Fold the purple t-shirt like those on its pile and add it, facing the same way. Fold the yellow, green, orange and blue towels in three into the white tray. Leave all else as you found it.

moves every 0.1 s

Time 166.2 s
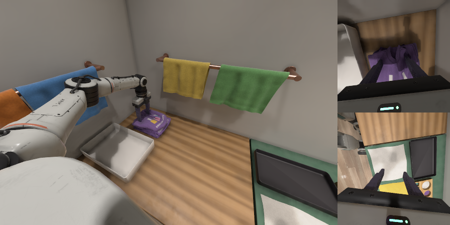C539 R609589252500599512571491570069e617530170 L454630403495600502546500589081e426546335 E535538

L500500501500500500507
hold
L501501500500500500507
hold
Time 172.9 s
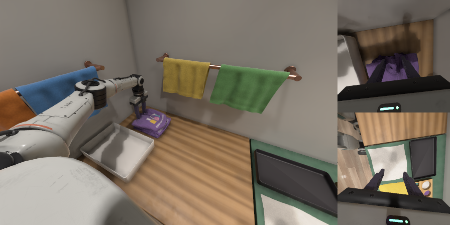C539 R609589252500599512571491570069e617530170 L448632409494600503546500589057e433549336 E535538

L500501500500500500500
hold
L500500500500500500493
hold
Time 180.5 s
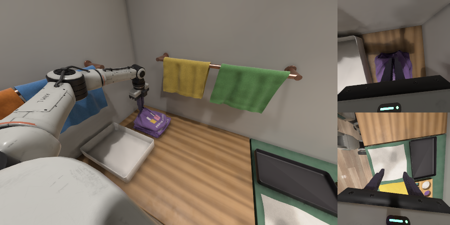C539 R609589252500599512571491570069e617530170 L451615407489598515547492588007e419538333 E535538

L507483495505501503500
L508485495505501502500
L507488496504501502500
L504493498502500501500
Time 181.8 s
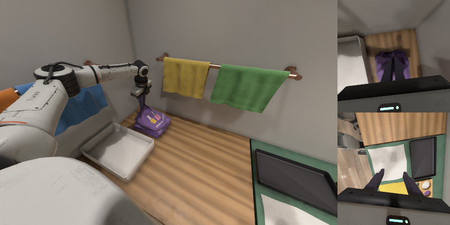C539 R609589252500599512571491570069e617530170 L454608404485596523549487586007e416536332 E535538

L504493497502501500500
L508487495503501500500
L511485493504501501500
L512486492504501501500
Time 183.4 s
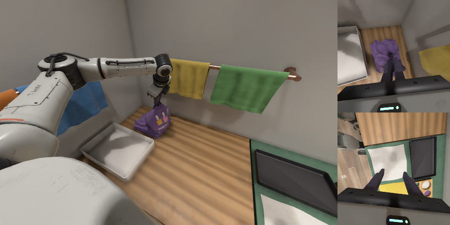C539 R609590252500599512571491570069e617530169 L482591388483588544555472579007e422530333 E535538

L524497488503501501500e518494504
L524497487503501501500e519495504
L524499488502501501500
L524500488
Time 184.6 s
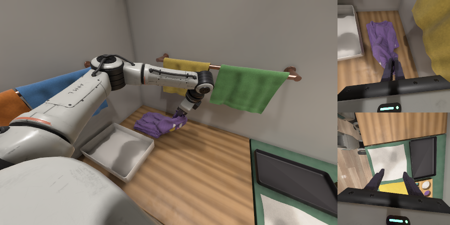C539 R609590252500599512571491570069e617530169 L512600372477586545555474579007e453530336 E535538

L519516490499500501500
L517516490498499501500
L517517491498499501500
L516518492497499501500
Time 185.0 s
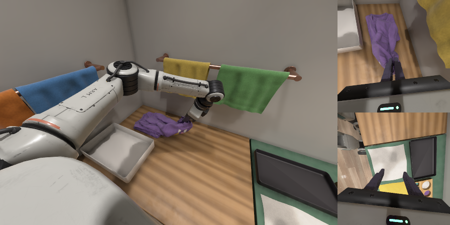C539 R609589252500599512571491570069e617530170 L520607368474587542554478581007e463534335 E535538

L515519492497499500500
L514520492498499500500
L513520493498499501500
L512520494497499501500
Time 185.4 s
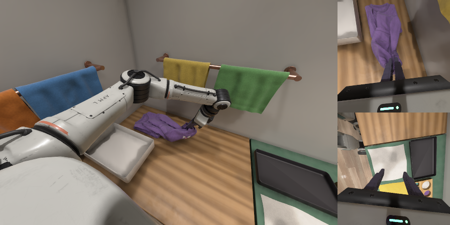C539 R609589252500599512571491570069e617530170 L526616365472588537553482583007e471540332 E535538

L512521494497499500500
L511520494498499500500
L510519494498499500500
L510518494497499500500
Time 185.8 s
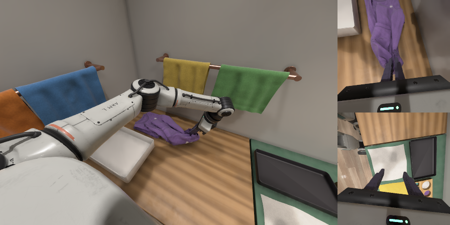C539 R609589252500599512571491570069e617530170 L531625362470590533551486585007e478546329 E535538

L509518495496499500500
L509518495496499500500
L508517495496499499500
L507517496496498499500
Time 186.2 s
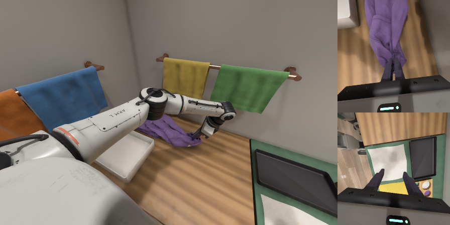C539 R609589252500599512571491570069e617530170 L534633360470592526549491586007e484551326 E535538

L506517497496498500500
L506515497497499500500
L504509498
hold
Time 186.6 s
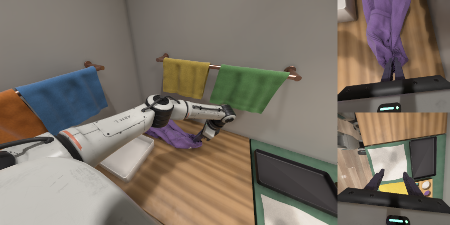C539 R609589252500599512571491570069e617530170 L537638359469592523548495587007e488555322 E535538

hold
hold
L507495498499501498500e503493500
L514489496499502495500
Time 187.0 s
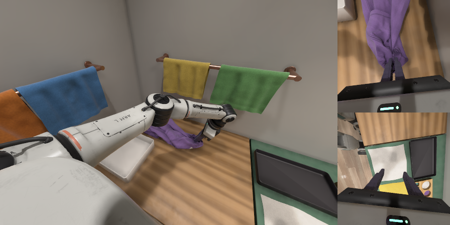C539 R609590252500599512571491570069e617530169 L539637358472593523549494587007e488554322 E535538

L517486495500502494500
L516488495500501495500
L518490495500502495500
L520492494500503494500
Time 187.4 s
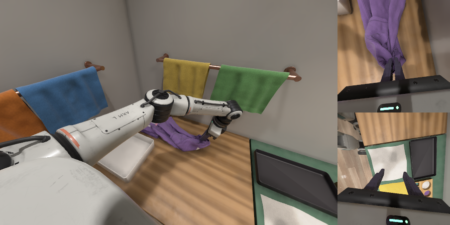C539 R609590252500599512571491570069e617530169 L547632356481595523551489585007e488551323 E535538

L521494493500504493500
L521497492499505494500
L524498492499506494500
L526499490499506494500
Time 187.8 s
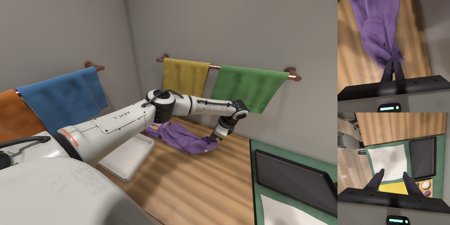C539 R609590252500599512571491570069e617530169 L557631352492597523557485581007e490551322 E535538

L527499490499506493500
L527499490499506493500
L526499490499507493500
L526499489500507493500
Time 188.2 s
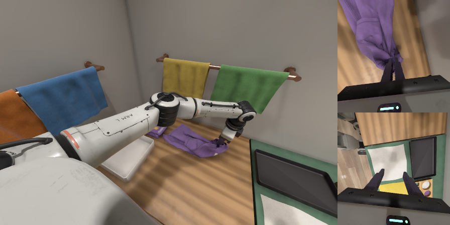C539 R609590252500599512571491570069e617530169 L568630347504597522563481576007e493552319 E535538

L523499490500508494500e504498497
L519499491499509495500
L515499489499511496500
L512501486499514498500
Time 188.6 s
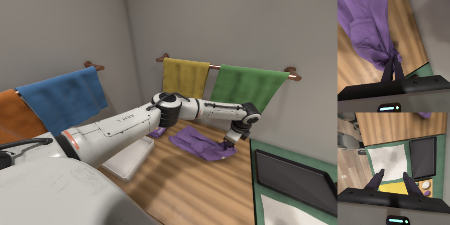C539 R609590252500599512571491570069e617530169 L576630343512597520570477567007e494551318 E535538

L510501482499516500500
L508500478499516500500
L504501476499515500500
L501501476499515500500
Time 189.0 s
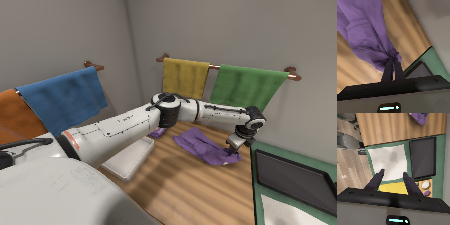C539 R609590252500599512571491570069e617530169 L579630333517597515586478547007e494552318 E535538

L500501475499515500500
L498502475499516500500
L495502477499516500500
L492502479499515501500e493497506
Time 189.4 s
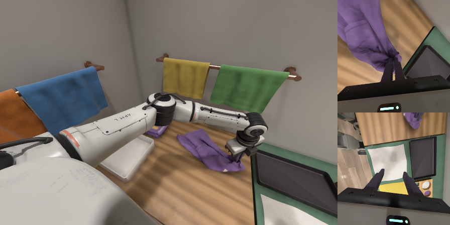C539 R609590252500599512571491570069e617530170 L578631323520597510594478528007e491553321 E535538

L490502481500515502500
L489501482500515503500
L486501483500515503500
L485501482500515503500
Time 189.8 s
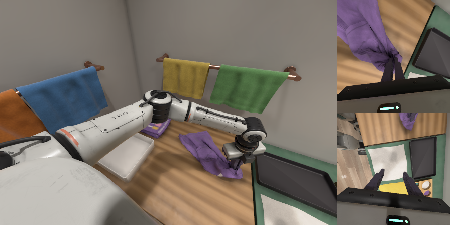C539 R609590252500599512571491570069e617530169 L572632314518598505598482503007e488552323 E535538

L484502483500515503500
L483502483500515503500
L482502483500515504500
L481502484500514504500
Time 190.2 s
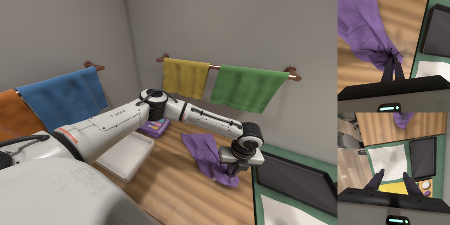C539 R609590252500599512571491570069e617530169 L564632306514599502597487480007e484552325 E535538

L481502484499514503500
L481502485499514503500e495496504
L482503485500511503500
L482502485500509503500
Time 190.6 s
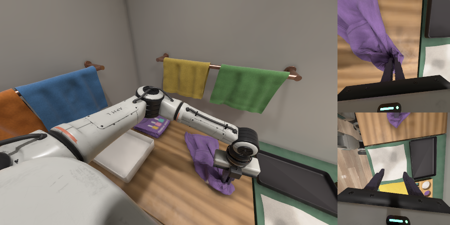C539 R609589252500599512571491570069e617530169 L556633299510599500592491462007e481550327 E535538

L481502486500507503500
L480502487500505503500
L480502488500504503500
L479502488500504503500
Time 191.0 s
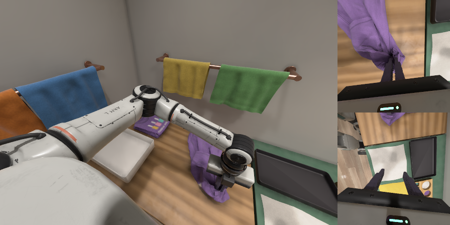C539 R609589252500599512571491570069e617530170 L547634294506600500589494456007e479550329 E535538

L479502489500504503500
L480502489499504503500
L480502490499504503500
L479502491500504503500
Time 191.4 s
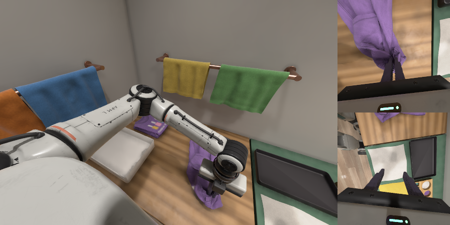C539 R609589252500599512571491570069e617530169 L538635289502600499587498450007e475550330 E535538

L480502491500504502500
L482502492500504502500
L489501495
hold
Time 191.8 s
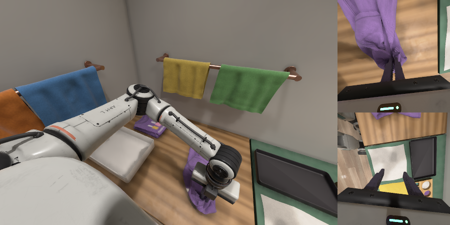C539 R609589252500599512571491570069e617530169 L532635287500600500585499447007e473551331 E535538

hold
hold
hold
B496500503
B483500513
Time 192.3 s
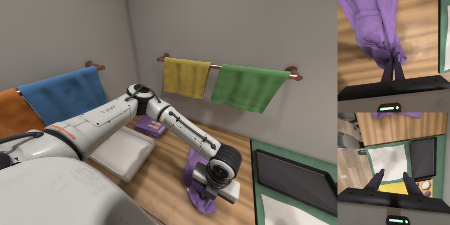C539 R609589252500599512571491570069e616530169 L531635287500600499585500447007e473551331 E535538

B468499526
B457499535
R498499499 L498499499 B454499537
R500500501 B459499533
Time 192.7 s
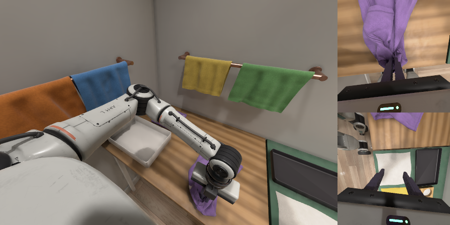C539 R609589252500599512571491570069e617530170 L532635287500600499585499447007e473551331 E535538

B472499523
B488499510
R502502501 L502501501
hold
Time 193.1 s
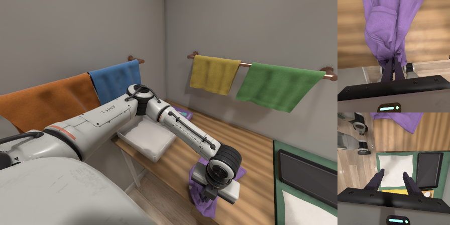C539 R609590252500599512571491570069e616530169 L531635287500600499585500447007e472551331 E535538

hold
R499499499
hold
hold
E498500
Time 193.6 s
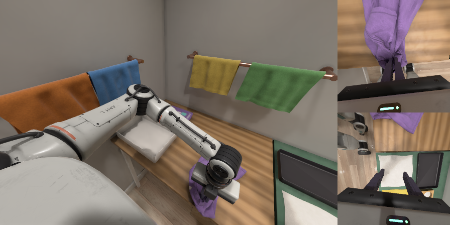C539 R609589252500599512571491570069e617530170 L531635287500600499585500447007e473551331 E535538

E482504
E453510
E420516
E398520
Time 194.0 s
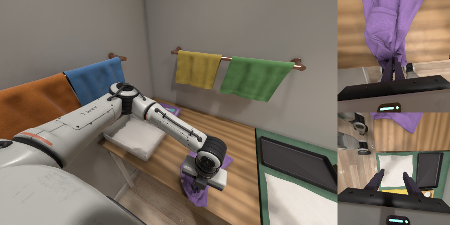C541 R604589271498599512558491581069e625530191 L521635292500600499592500462007e456550326 E525540

E394521
E411518
E443512
hold
